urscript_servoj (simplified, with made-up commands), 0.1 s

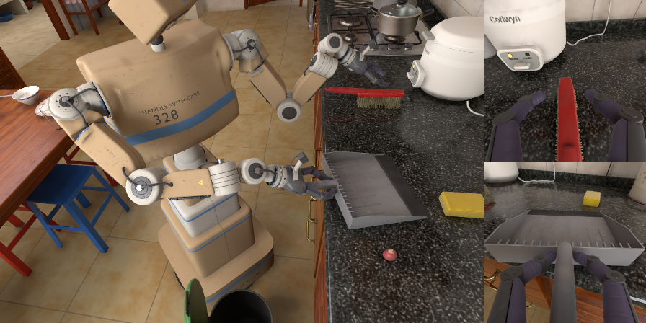R joints 59 -10 -59 62 -29 -24 139, 515 210 921, 44 79 -43, 87 -49 -1, 25, tips 0 -21 146, 0 20 147. L joints 21 19 48 126 43 -97 42, 324 679 990, 61 59 -53, 70 -72 0, 57, tips 0 37 146, 0 -37 146. Torso joints 444. Camera 852 -250 1557, -63 36 -69, 57 81 -10
right: servoj([1.0260, -0.1815, -1.0253, 1.0762, -0.5036, -0.4125, 2.4183])
right: rq_move(205)
right: set_thumb([0.000, -0.021, 0.146])
right: set_index([0.000, 0.020, 0.147])
left: servoj([0.3649, 0.3330, 0.8381, 2.2053, 0.7500, -1.6882, 0.7352])
left: rq_move(139)
left: set_thumb([0.000, 0.037, 0.146])
left: set_index([0.000, -0.037, 0.146])
set_torso([0.444])

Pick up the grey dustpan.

right: rq_move(245)
right: set_thumb([0.000, -0.017, 0.146])
right: set_index([0.000, 0.014, 0.147])
